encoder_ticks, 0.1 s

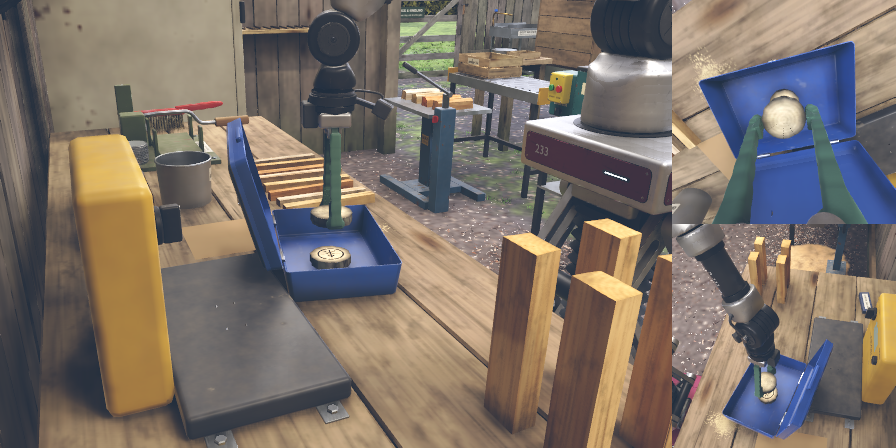R joints 0 45 -11 105 17 30 -8, 550 -75 93, 1 0 -100, 25 97 0, 65. Torso joints 319. Camera 894 747 428, -37 -85 -37, -92 39 0
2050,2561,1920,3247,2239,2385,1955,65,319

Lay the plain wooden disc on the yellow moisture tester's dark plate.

2026,2565,1916,3237,2240,2391,1977,57,319
